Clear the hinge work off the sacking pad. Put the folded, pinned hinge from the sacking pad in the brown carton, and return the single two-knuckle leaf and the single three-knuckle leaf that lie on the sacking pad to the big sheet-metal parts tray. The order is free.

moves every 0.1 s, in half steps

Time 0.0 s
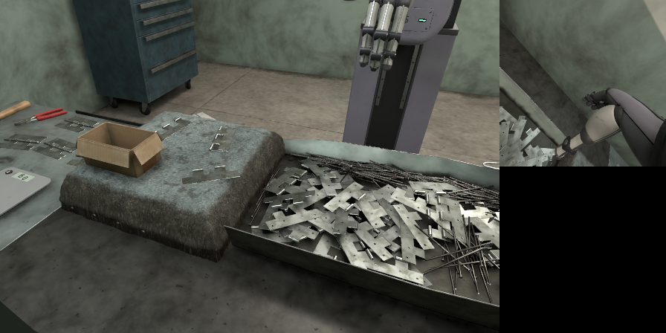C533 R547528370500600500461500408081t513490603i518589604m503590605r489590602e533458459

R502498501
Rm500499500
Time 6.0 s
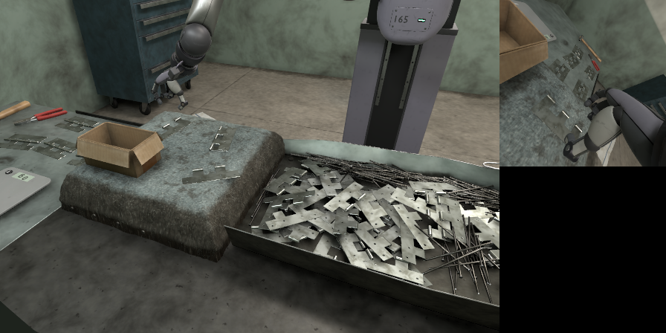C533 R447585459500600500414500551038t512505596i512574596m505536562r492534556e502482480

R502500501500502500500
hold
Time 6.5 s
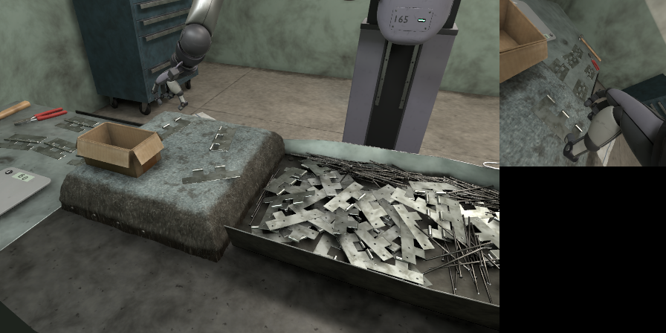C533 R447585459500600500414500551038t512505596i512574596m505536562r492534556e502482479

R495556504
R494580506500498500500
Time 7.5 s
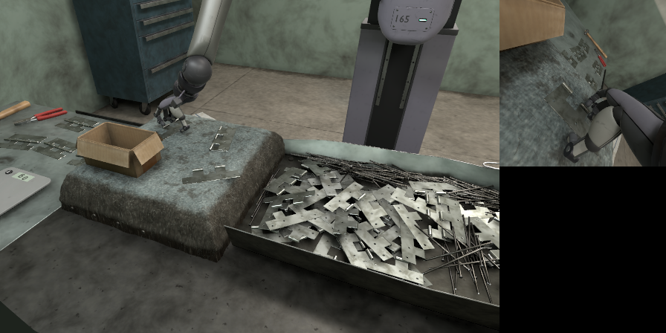C533 R446603460500600499414500550034t512507592i513570592m505536562r492534556e499496474

Rt502505499i500501501
R501506503t502504499
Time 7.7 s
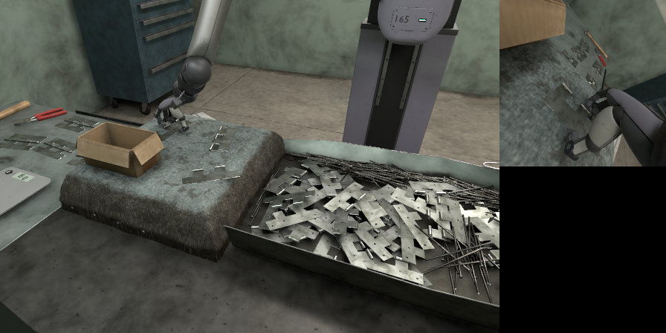C533 R446603460500600499414501551031t512510591i513569591m505536562r492534556e498497474

hold
Rt501506500
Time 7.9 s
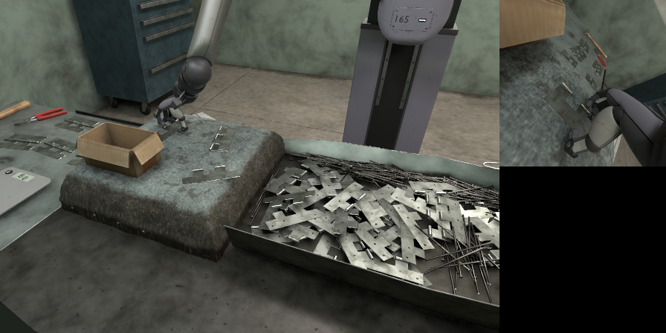C533 R446603460500600500414500550028t513512590i513569591m505536562r492534556e499497474

Rt500503500i500497500
Rt500508499i501491498m500500498r500500498
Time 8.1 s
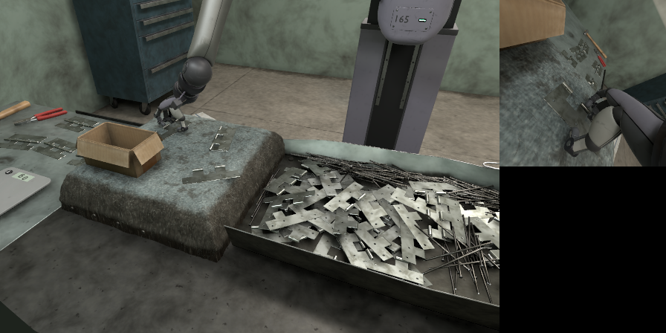C533 R446603460499600500414500551028t513513591i513569591m505536562r492534556e499497474

Rt501513497i502486496m500500497
Rt501515497i502485496r500500497
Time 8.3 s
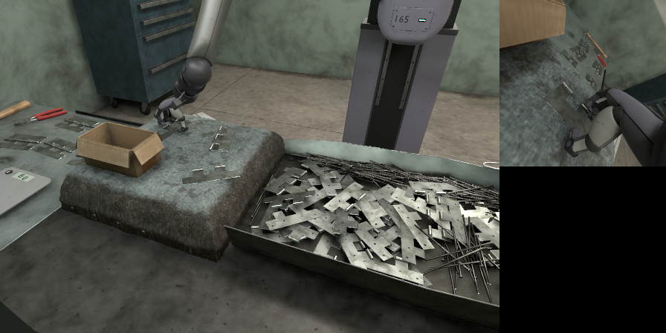C533 R446603460500600500414500550027t513513590i513567590m505536560r492534554e499497474

Rm500500497
Rr500500498
Rm500500497r500500498
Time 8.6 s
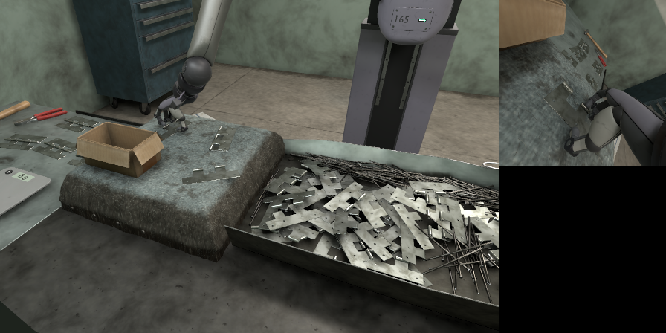C533 R446603460500600500414500551027t513513591i513567590m505536557r492534552e498497474

Ri502486497r500500498
hold
Rm500500498r500500498
R501500503
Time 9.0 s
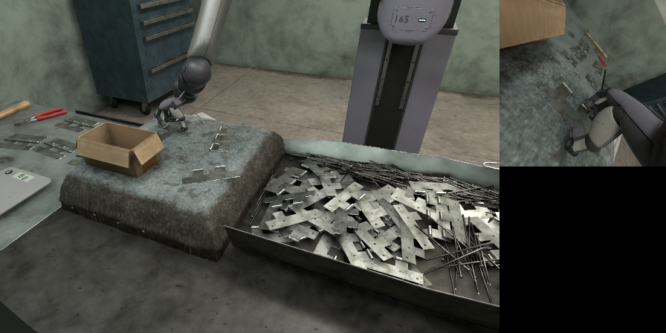C533 R446603460500600499414500551027t513513591i513567590m505537555r492534550e498497474

R501490503
R501476503m500501498r500501498
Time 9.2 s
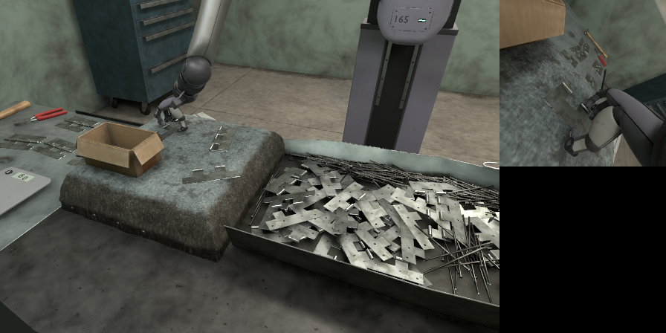C533 R446603460500600500414500551027t513513591i513567591m505537554r492534549e499496474

R502462501
R511452493500496500500
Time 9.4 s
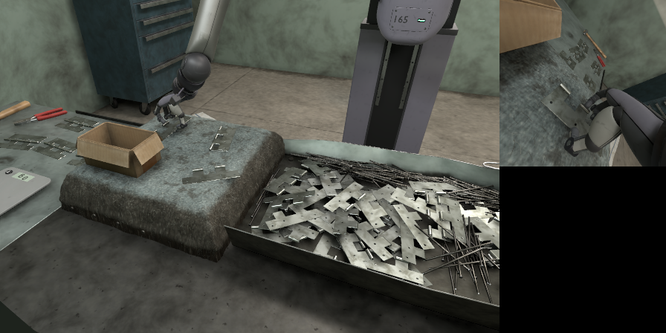C533 R446600460500600500414500551027t513513592i513567591m505537553r492535548e499494475

R525450480500488500500
R547458462500478500500t501515495r500501499
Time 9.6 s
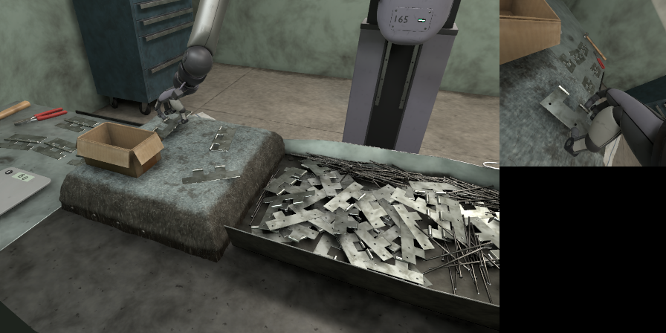C533 R448596459500600500412500548027t513513592i513567591m505538553r492535547e499491476

R570466441502466501500
R591474425502458501500
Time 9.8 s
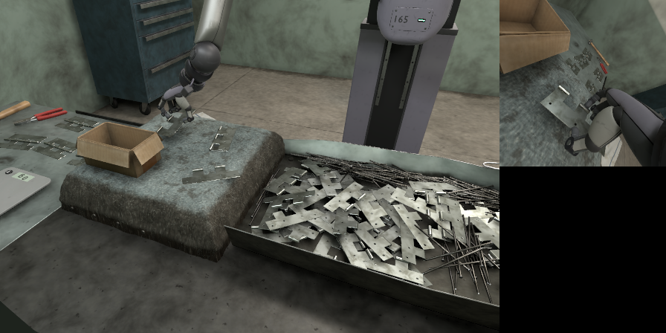C533 R453594454500600500408500539027t513513592i513567591m505538553r491536547e501487475

R603478416500452500500
R607480411500450500500
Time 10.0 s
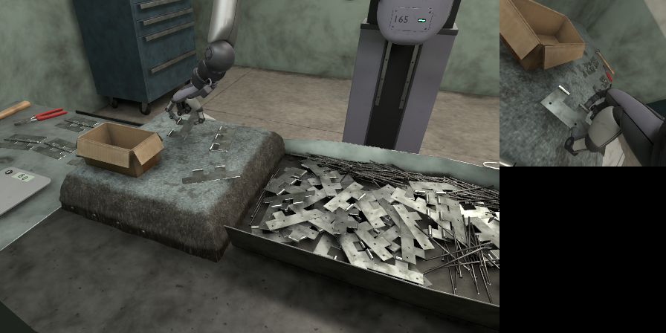C533 R461592447500600500404500527027t513513592i513567591m505538553r491536547e503484472

R608482410500448500500
R608484410500448500500
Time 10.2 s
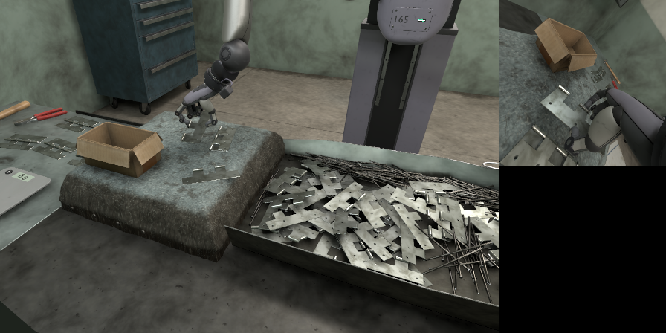C533 R469591440500600500401499513027t513513592i513567591m505538553r492536547e506481469

R608486410498448499500
R608488410498448499500e524488465
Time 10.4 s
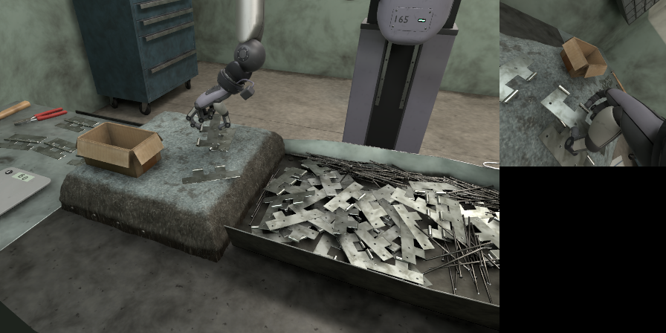C533 R478590433500600500400500499027t513513592i513567591m505538553r492536547e508479466

R608492410500448500500e524492461
R609494408500448500500
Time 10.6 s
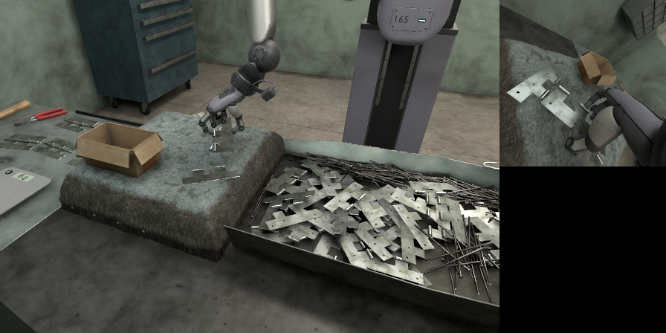C533 R486590426500600500401500485027t513513592i513567591m505538553r492536547e510478463

R609496408500448500500
R608498410500448500500
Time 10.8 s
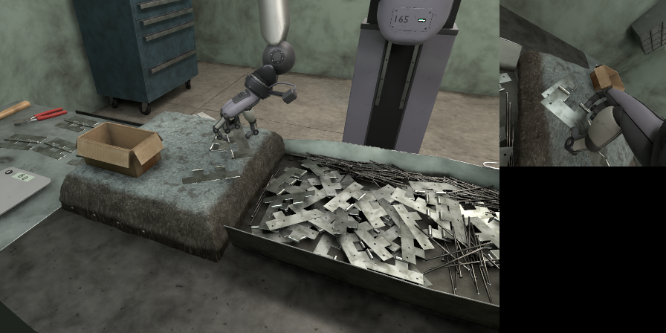C533 R495589418499600500404499471027t513513592i513567591m505538553r492536547e512478459

R607502411498448499500
R603510416500448500500
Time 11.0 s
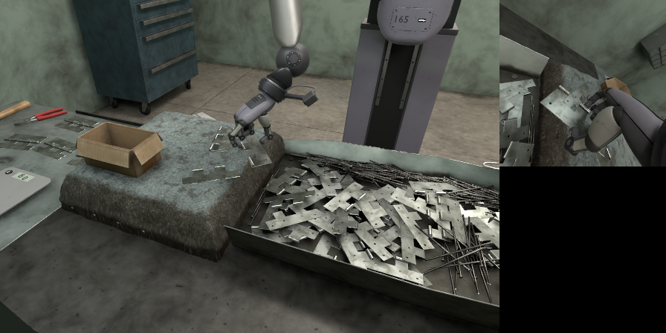C533 R503590411499600500409499458027t513513592i513567591m505538553r492536547e515478454

R598520420500448500500
R592536423500448500500
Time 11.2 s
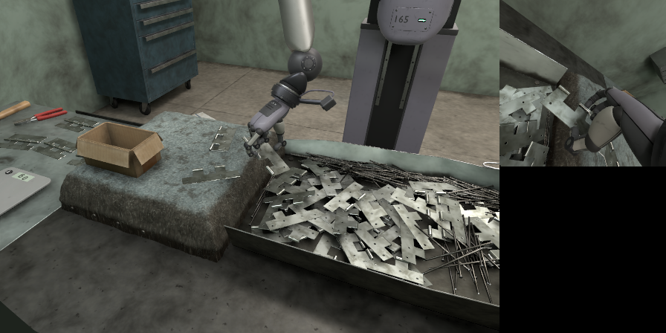C533 R510591405499600500416500446027t513513592i513567591m505538553r491536547e518480450

R587556427498448499500
R581576433499448497500
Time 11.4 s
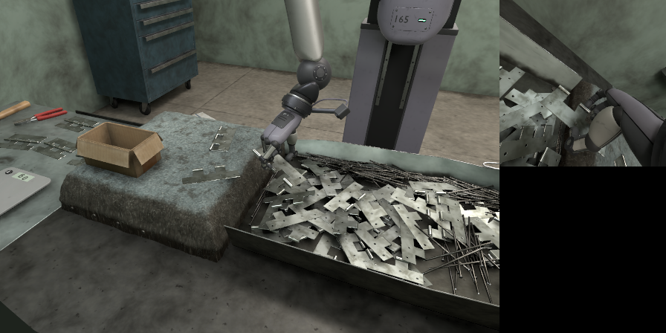C533 R517596399499600500425500434027t513514592i513567591m505538553r492536547e521483445

R573592440499450497500e512594450
R560600451500456500500e506598460
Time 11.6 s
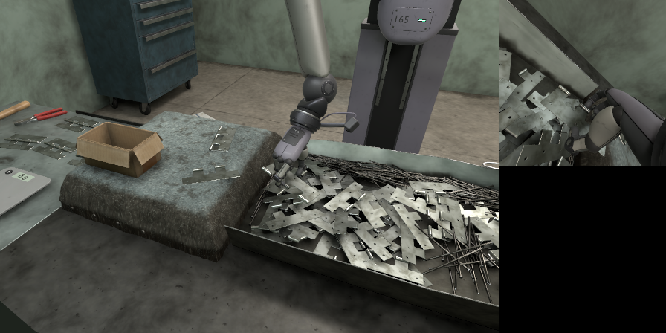C533 R523603394500600500434500424027t513514592i513567591m505538553r492536547e522490441

R546600464500464500500e507600467
R529588477500476500500
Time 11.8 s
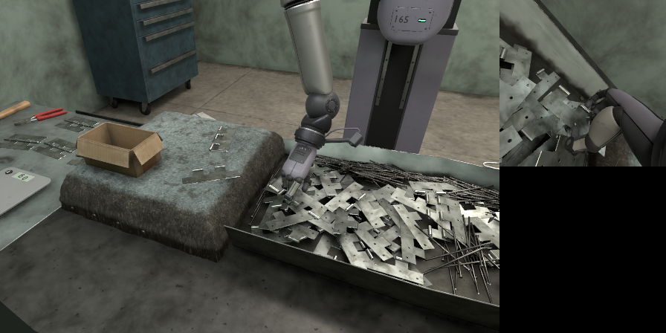C533 R526611391500600501442500418027t513514592i513568591m505538553r492536547e523498438

R516574488
R507552495t500508498i501492499
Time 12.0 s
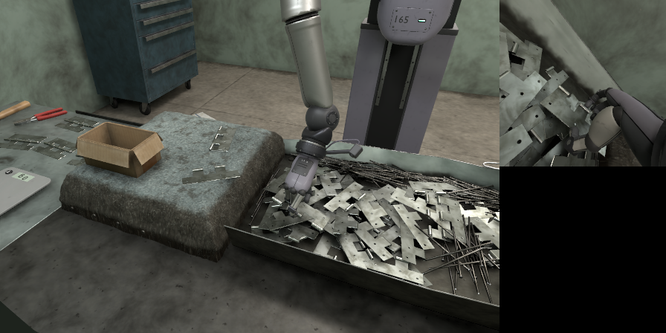C533 R527617390500600501445501416027t513513592i513568591m505538553r492536547e523504436

R503530499t500500499i500499500
Rt499498500i500501500
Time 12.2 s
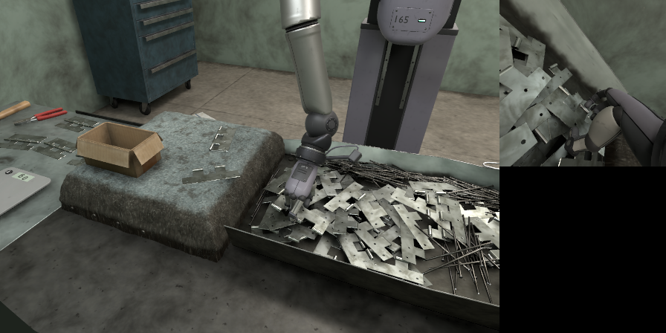C533 R528620390500600501445501416027t513513591i513568592m505538553r492536547e524507435

Rt499497501i500503501
Rt500495503i500504502m500500501r500500501
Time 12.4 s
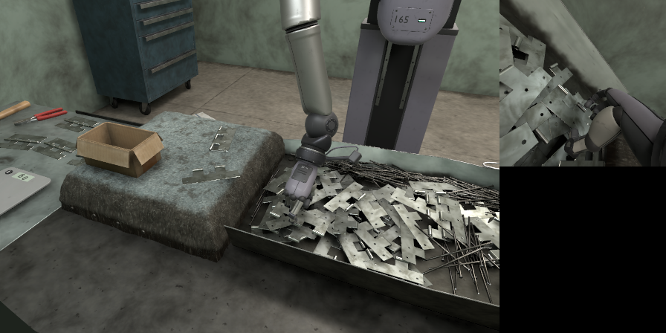C533 R528620390500600500445500416030t513511592i513570592m505538553r491536547e524508435

Rt500496502m500499505r500499504
Rm500498506r500498506
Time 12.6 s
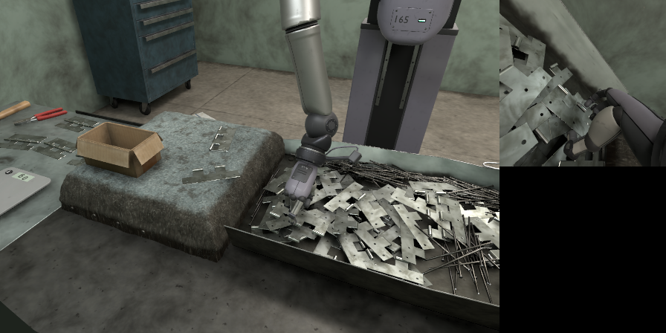C533 R528620390500600500445500416034t513508594i513571594m505537556r492535549e524508435

Rt500499499m500499506r500498505
Rm500500505r500499504
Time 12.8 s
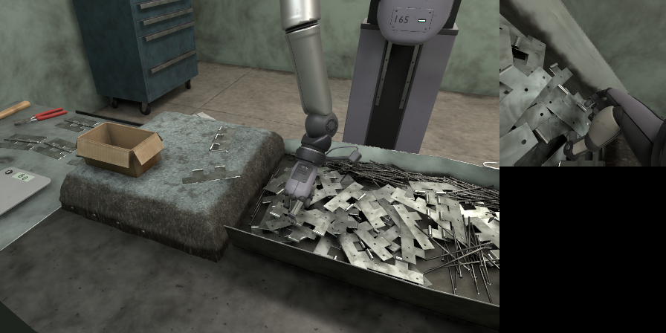C533 R528620390500600500445500416034t513508593i513572594m505536560r492534553e524508435

Rr500500503
hold
hold
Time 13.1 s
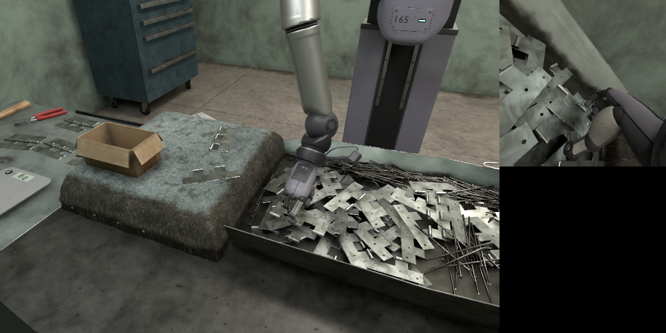C533 R527620390500600500445500416034t513508593i513572594m505536562r492534555e524508435

R497472501t500505498i500495498
R489448503499498502500
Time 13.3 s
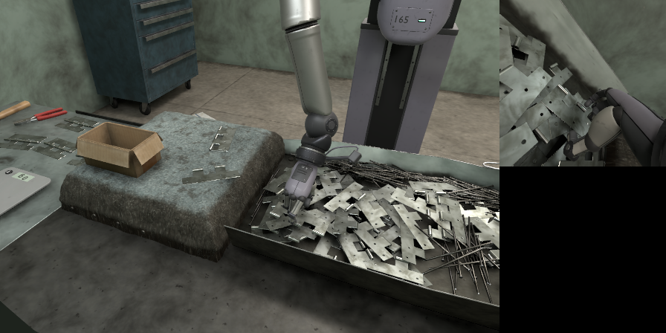C533 R527620390500600500445501416032t513509592i513570593m505536562r492534555e524507436

R468430507499486502500i500496498
R449430513500472500500t500502499i500497499
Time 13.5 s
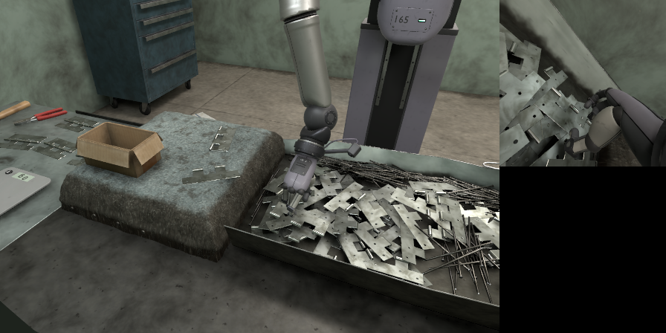C533 R526614390500600500447500415027t513512591i513567592m505536562r492534555e522502437

R428434517500462500500t500503499i500497499
R416438519500456500500t500501500i500499500
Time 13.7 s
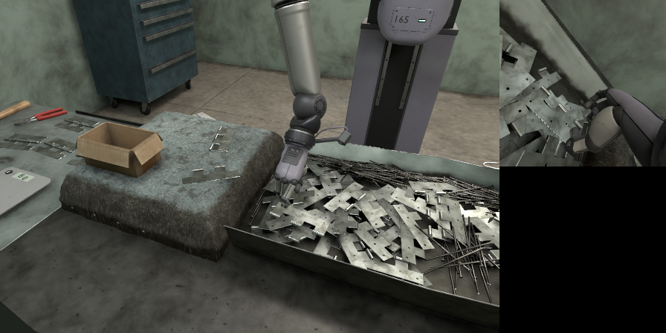C533 R521609391500600500455500411025t513513590i513565591m505536562r492534555e518498441

R410440521500454500500t500503500i500497500
R407440523500452500500t501500500i500500501
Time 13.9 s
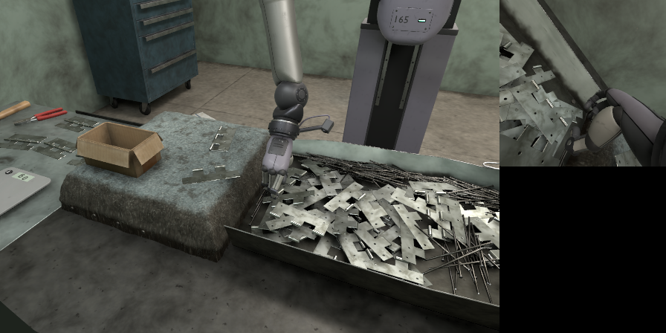C533 R514604393500600500466500406024t513514590i513564591m505536562r492534555e513494448

R408442521500452500500i500501500
R407444523500452500500t500499500
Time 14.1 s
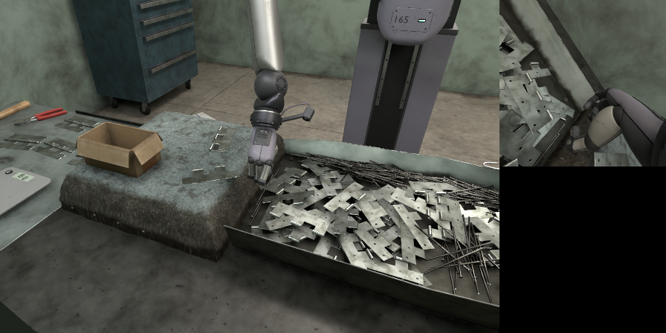C533 R506600395500600500479500402023t514514590i513564592m505536562r492534555e507492456

R410448521500452500500
R412454522500452500500
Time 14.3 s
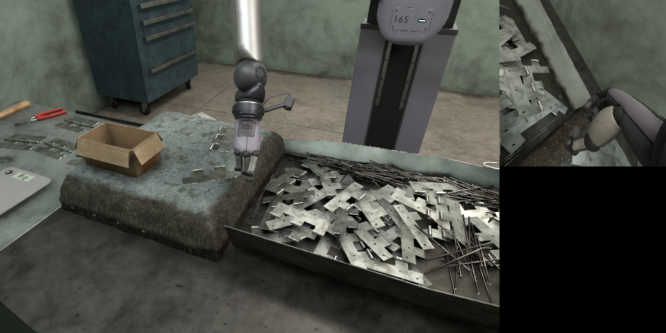C533 R499596396500600500492500400024t513514590i513565591m505536562r492534555e503493464

R409460522500454500500
R407464523500458500500
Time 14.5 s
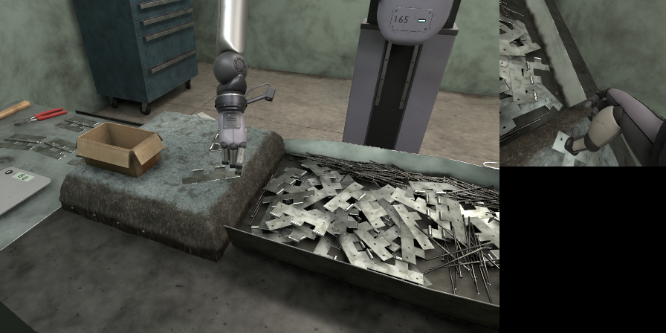C533 R492592398500600500505500400024t513514590i513565591m505536562r492534555e499496472

R412472522500464500500
R427480519500472500500
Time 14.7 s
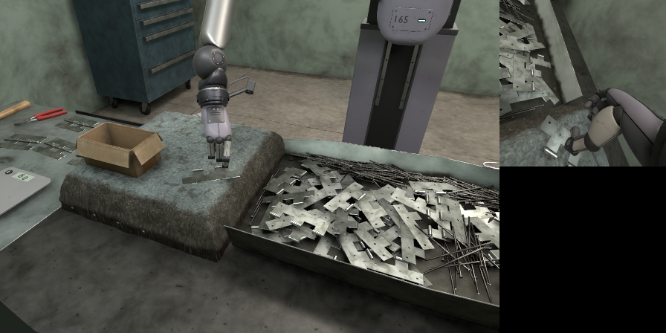C533 R485590399500600500516500401024t513514590i513565591m505536562r492534555e497500477

R454490513500482500500
hold
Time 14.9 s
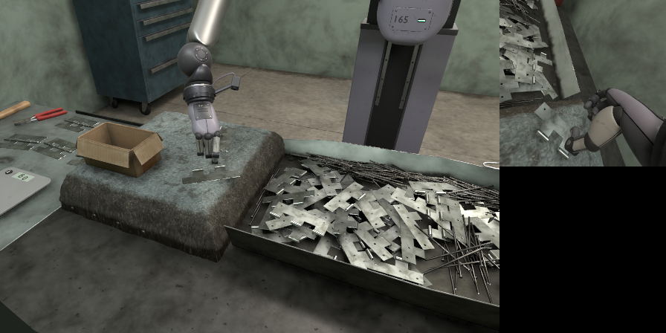C533 R480589401500600500522500402024t513514590i513565591m505536562r492534555e497503478

hold
R500498500
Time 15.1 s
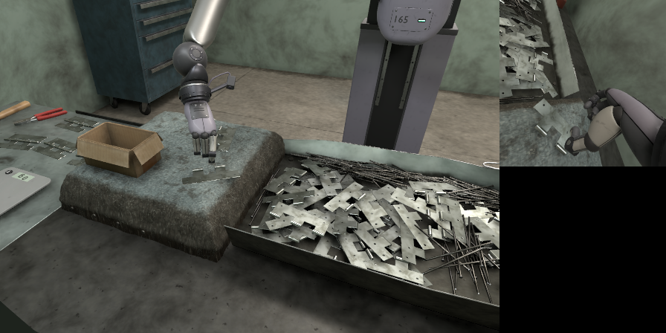C533 R479589401500600500524500403024t513514590i513565591m505536562r492534555e496503478

hold
hold
R500522500499498502500
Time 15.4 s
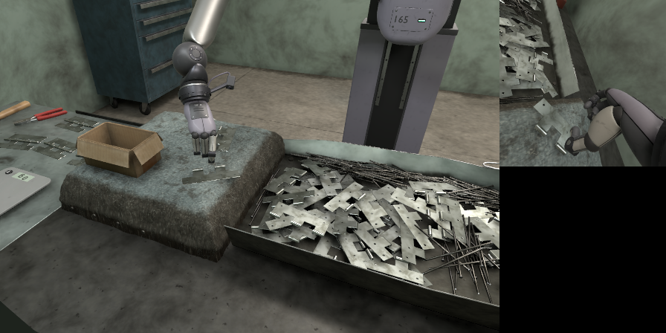C533 R479589401500600500524500403024t513514590i513565591m505536562r492534555e496503478

R499546502
R499564502500496500500
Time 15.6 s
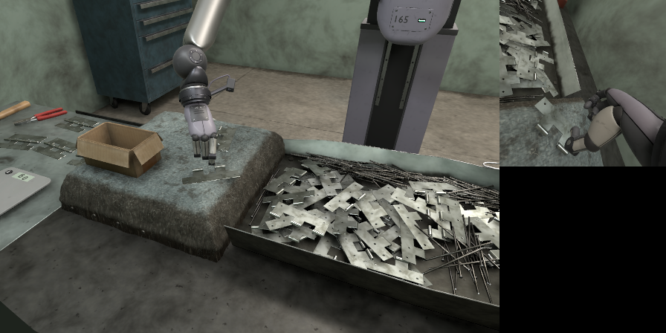C533 R478591401500600500524500403024t513514590i513565591m505536562r492534555e496505478

R499570502
R502560501
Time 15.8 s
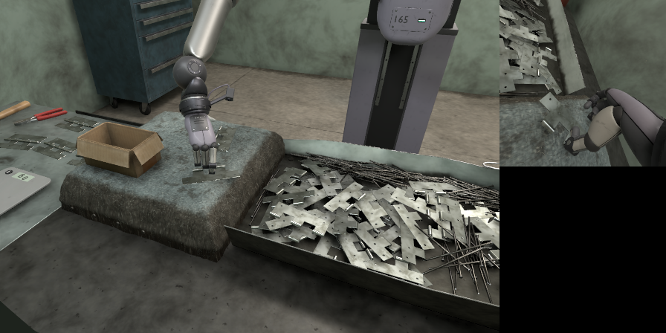C533 R478597401500600500525500403024t513514590i513565591m505536562r492534555e497509476

R502550501
R502530501
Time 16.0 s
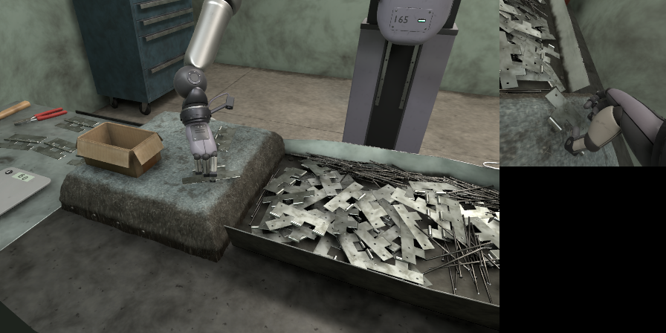C533 R478602401501600500526500403024t513514590i513565591m505536562r492534555e497513475

hold
R502504501
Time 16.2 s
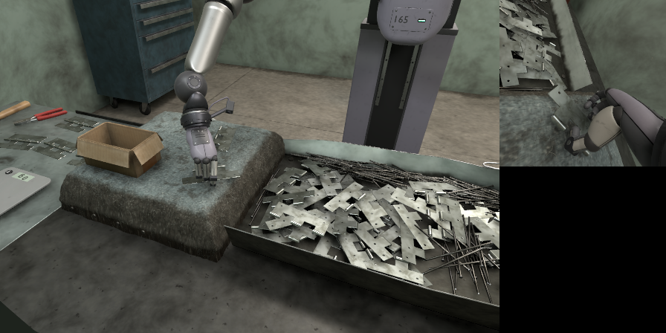C533 R478603401501600500525499403024t513514590i513565591m505536562r492534555e497514474

Rt500504500i500496501
Rt501504500
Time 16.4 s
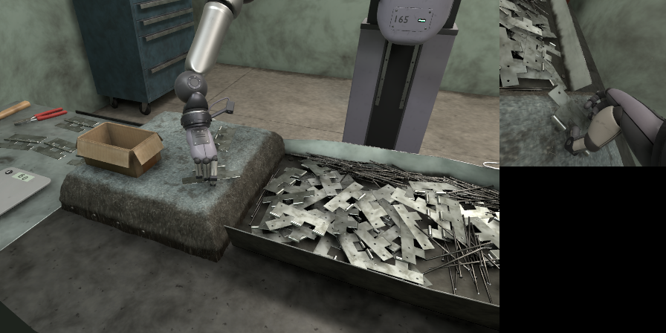C533 R478603401500600499525499403023t513515590i513564591m505536562r492534555e497514474

R502502501502500501500t501504500i501496500
Ri501495500
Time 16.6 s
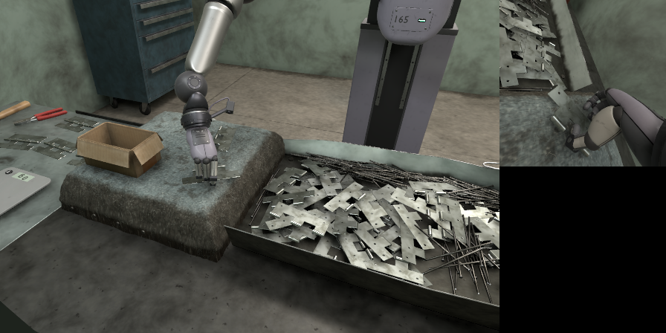C533 R478603401500600499525499403019t514518590i514562591m505536562r492534555e497514474

hold
Rt500502500i500496501
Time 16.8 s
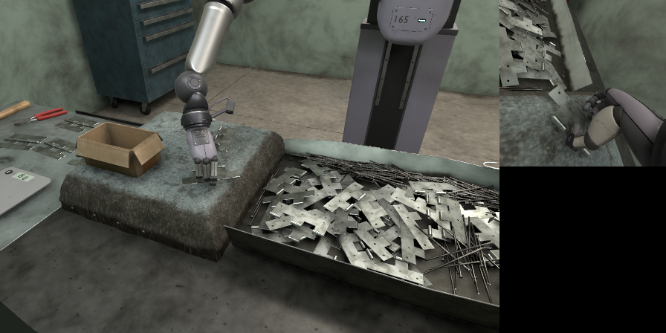C533 R478603401500600500525500403017t514519590i514559591m505536562r492534555e497514474

Rt500503500i500496501
Ri500496501
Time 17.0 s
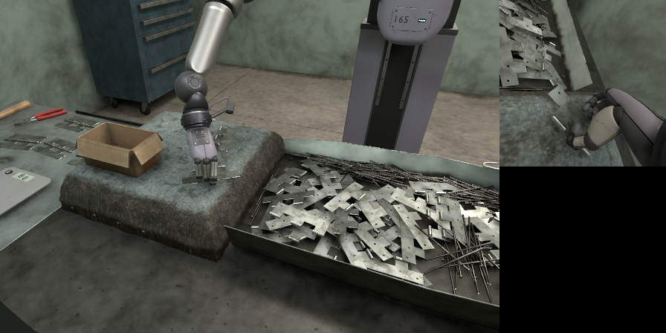C533 R478603401500600500525500403014t514520590i514556591m505536562r492534555e497514474

R501502503t500503501i500496501
Rt500499500i500500501
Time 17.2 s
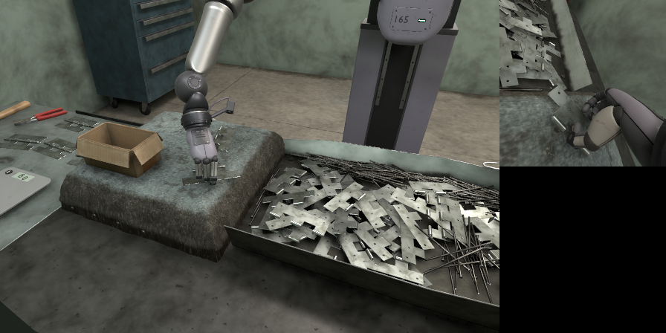C533 R478603401500600500525500403013t514521591i514555592m505536562r492534555e497514474

Rt501503499i501497499m500500499r500500499
Rt501508497i501493497m500500498r500500498
Rt501510497i502491496m500500497r500500497
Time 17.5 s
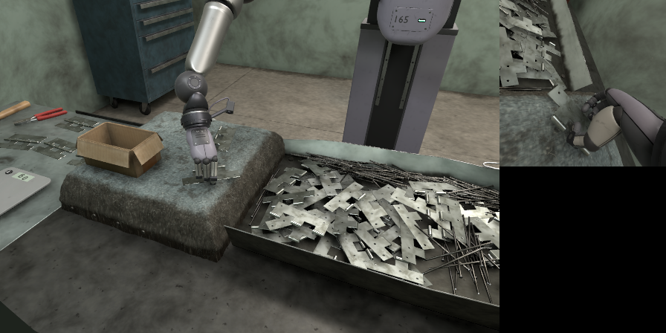C533 R478603401500600500525500403012t514521590i515555591m505536561r492534554e497514474

Rm500500497
Rt501511496i502489495m500500497r500500498
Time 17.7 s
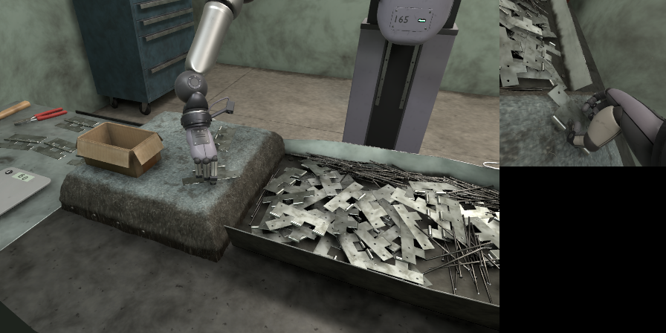C533 R478603401500600500525500403012t514522591i515555591m505536559r492534552e497514474

Rm500500497r500500498
Rr500500498
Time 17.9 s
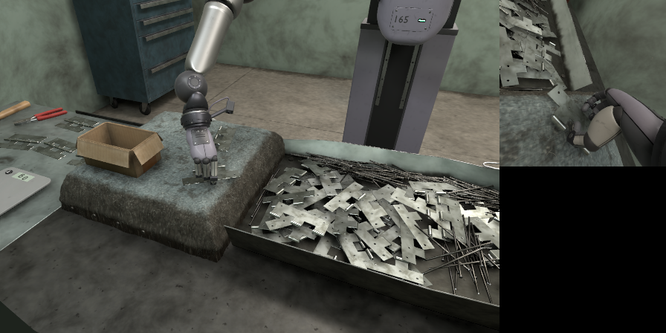C533 R478603401500600500525500403012t514522591i515556591m505536557r492534551e497514474

Rm500500497r500500498
hold
